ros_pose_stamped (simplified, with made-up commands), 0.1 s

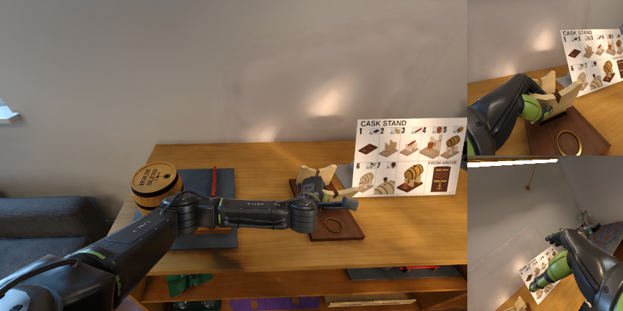R 283 -500 432, 78 60 -16, 61 -68 42, 96, tips 15 -12 123, 21 106 124, 4 106 125, -13 107 122, -28 104 102. L 564 -141 103, 42 -54 -73, -91 -25 -34, 9, tips 14 -32 125, 17 -56 126, 4 -56 125, -13 -52 122, -28 -51 109. Base. Head 18 38. Camera 104 24 576, 74 25 -62, 32 -95 0
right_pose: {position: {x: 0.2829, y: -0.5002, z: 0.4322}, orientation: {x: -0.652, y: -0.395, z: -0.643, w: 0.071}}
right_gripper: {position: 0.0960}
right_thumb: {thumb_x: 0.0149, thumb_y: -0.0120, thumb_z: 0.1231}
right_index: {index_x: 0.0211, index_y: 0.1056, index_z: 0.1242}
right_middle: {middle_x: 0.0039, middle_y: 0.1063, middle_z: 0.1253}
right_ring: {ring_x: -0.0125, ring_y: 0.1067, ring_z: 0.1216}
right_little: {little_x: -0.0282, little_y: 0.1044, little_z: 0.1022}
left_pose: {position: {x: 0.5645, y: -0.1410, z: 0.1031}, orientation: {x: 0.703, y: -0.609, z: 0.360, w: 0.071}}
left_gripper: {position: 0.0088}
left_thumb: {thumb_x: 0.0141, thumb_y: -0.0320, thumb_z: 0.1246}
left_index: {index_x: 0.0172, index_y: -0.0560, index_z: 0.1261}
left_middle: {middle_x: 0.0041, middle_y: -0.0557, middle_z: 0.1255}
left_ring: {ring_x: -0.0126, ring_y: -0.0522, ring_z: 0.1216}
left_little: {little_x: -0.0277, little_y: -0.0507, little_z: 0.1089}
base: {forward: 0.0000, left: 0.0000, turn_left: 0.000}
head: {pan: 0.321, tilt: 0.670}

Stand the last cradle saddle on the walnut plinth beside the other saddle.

right_pose: {position: {x: 0.2830, y: -0.5001, z: 0.4324}, orientation: {x: -0.652, y: -0.395, z: -0.643, w: 0.071}}
left_pose: {position: {x: 0.5631, y: -0.1410, z: 0.1030}, orientation: {x: 0.696, y: -0.611, z: 0.370, w: 0.070}}
left_gripper: {position: 0.0000}
left_thumb: {thumb_x: 0.0182, thumb_y: -0.0545, thumb_z: 0.1165}
left_index: {index_x: 0.0196, index_y: -0.0360, index_z: 0.1178}
left_middle: {middle_x: 0.0042, middle_y: -0.0541, middle_z: 0.1244}
left_ring: {ring_x: -0.0122, ring_y: -0.0499, ring_z: 0.1206}
left_little: {little_x: -0.0278, little_y: -0.0506, little_z: 0.1088}
base: {forward: 0.0001, left: 0.0000, turn_left: 0.000}
head: {pan: 0.320, tilt: 0.670}
